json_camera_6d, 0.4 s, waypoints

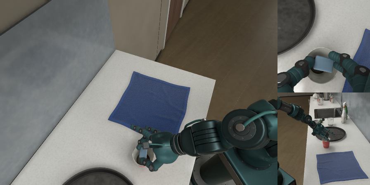R 16 207 585, -64 38 67, -10 -90 42, 29, tips 0 -26 144, 35 87 141, 12 16 145, -12 26 147, -35 87 141. Camera 725, -2 -57 -82
{"arm": {"position": [0.016, 0.207, 0.585], "rotation": [-0.761, -0.200, -0.617, -0.102, -0.902, 0.419], "gripper": 0.029, "thumb": [0.000, -0.026, 0.144], "index": [0.035, 0.087, 0.141], "middle": [0.012, 0.016, 0.145], "ring": [-0.012, 0.026, 0.147], "little": [-0.035, 0.087, 0.141]}}

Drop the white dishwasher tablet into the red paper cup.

{"arm": {"position": [0.016, 0.203, 0.580], "rotation": [-0.761, -0.200, -0.617, -0.102, -0.902, 0.419], "gripper": 0.045, "thumb": [0.000, -0.035, 0.144], "index": [0.035, 0.094, 0.136], "middle": [0.012, 0.029, 0.146], "ring": [-0.012, 0.033, 0.147], "little": [-0.035, 0.094, 0.136]}}
